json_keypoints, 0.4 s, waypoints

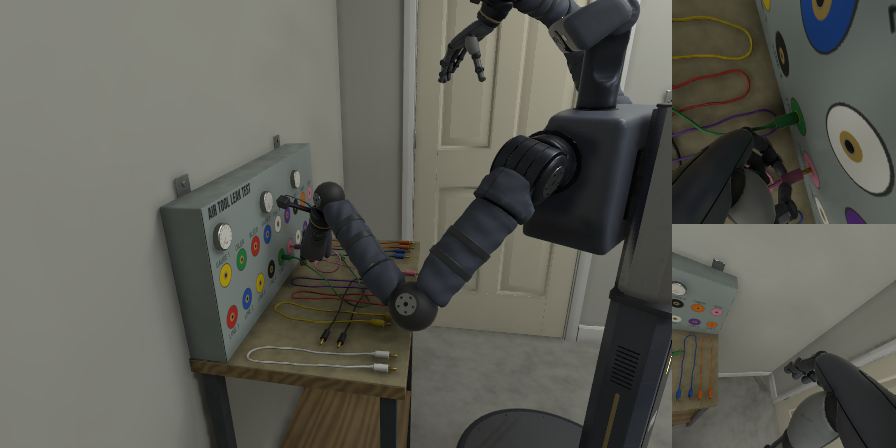R 373 1 1341, 0 0 -100, 100 0 0, 96, tips 15 -12 123, 21 106 124, 4 106 125, -13 107 122, -28 104 102. L 566 402 928, 84 -33 -44, 30 -40 87, 2, tips 17 -34 106, 18 -56 108, 6 -45 62, -10 -43 56, -22 -42 51. Base. Camera -278 963 1369, 73 -59 -35, -64 -77 -5
{"right": {"points": [373.5, 1.2, 1460.5, 315.4, 1.2, 1340.6, 431.4, 1.2, 1340.5], "thumb": [14.9, -12.0, 123.1], "index": [21.1, 105.6, 124.2], "middle": [3.9, 106.3, 125.3], "ring": [-12.6, 106.7, 121.6], "little": [-28.2, 104.4, 102.2]}, "left": {"points": [465.6, 441.3, 980.5, 569.1, 397.4, 937.1, 562.6, 406.0, 918.4], "thumb": [17.3, -34.4, 106.3], "index": [18.4, -56.4, 108.5], "middle": [6.5, -45.5, 62.2], "ring": [-10.3, -43.3, 55.6], "little": [-21.8, -41.6, 50.8]}, "base": [0.0, 0.0, 0.000]}

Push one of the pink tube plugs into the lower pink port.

{"right": {"points": [373.7, 1.5, 1460.5, 315.6, 1.5, 1340.5, 431.6, 1.5, 1340.5]}, "left": {"points": [466.7, 441.6, 982.5, 572.5, 404.2, 938.8, 566.1, 411.9, 921.5], "thumb": [22.1, -62.6, 85.3], "index": [25.4, -29.5, 85.6], "middle": [6.5, -45.5, 62.3], "ring": [-10.7, -42.6, 55.2], "little": [-21.8, -42.2, 50.3]}}
